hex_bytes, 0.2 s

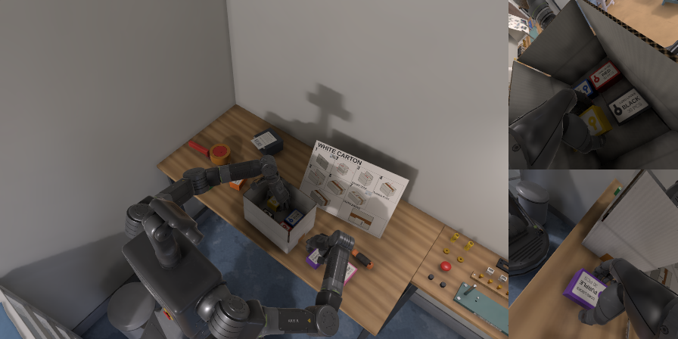R 220 1445 676, 10 99 -10, -70 14 70, 70, tips 15 4 124, 21 89 126, 4 89 125, -12 90 122, -27 90 109. L 45 1394 909, -19 97 18, -70 -26 66, 52, tips 16 -15 125, 21 -82 125, 4 -82 125, -13 -81 122, -27 -78 109. Base. Camera 2273, -3 78 62, 100 3 0

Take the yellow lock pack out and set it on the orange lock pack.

7FB7ED73980080080036A7FF7DE8008018248007FF8268007F382480080281E7E28538725458007F880E9C97F47FF7F7800800800800800800800800800800800800800800800
